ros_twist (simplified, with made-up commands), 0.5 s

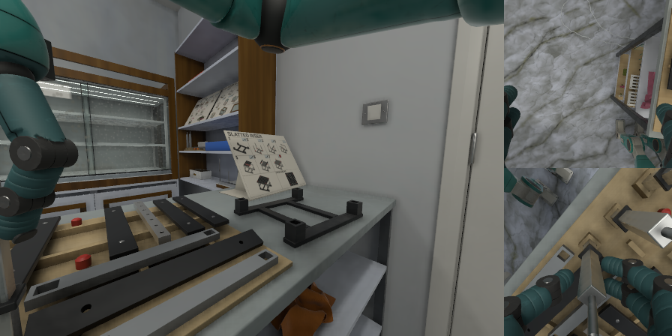R 373 -24 141, 0 -1 -100, 76 65 0, 25, tips 0 -22 145, 12 20 147, -12 20 147. L 510 464 354, 26 0 -97, -1 -100 0, 126, tips 0 75 145, 12 -74 147, -12 -74 147. Base. Head -46 6. Camera 169 -66 184, 69 -71 -10, -72 -70 0

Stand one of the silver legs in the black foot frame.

right_twist: {linear: {x: -0.002, y: -0.001, z: -0.008}, angular: {x: 0.00, y: 0.00, z: 0.00}}
right_gripper: {position: 0.017}
right_thumb: {thumb_x: 0.000, thumb_y: 0.009, thumb_z: 0.000}
right_index: {index_x: 0.000, index_y: -0.011, index_z: 0.000}
right_middle: {middle_x: 0.000, middle_y: -0.011, middle_z: 0.000}
left_twist: {linear: {x: 0.000, y: 0.000, z: 0.000}, angular: {x: 0.00, y: 0.00, z: 0.00}}
left_gripper: {position: 0.126}
left_thumb: {thumb_x: 0.000, thumb_y: 0.000, thumb_z: 0.000}
left_index: {index_x: 0.000, index_y: 0.000, index_z: 0.000}
left_middle: {middle_x: 0.000, middle_y: 0.000, middle_z: 0.000}
cmd_vel: {linear: {x: 0.000, y: 0.000}, angular: {z: 0.000}}
head: {pan: 0.00, tilt: 0.00}
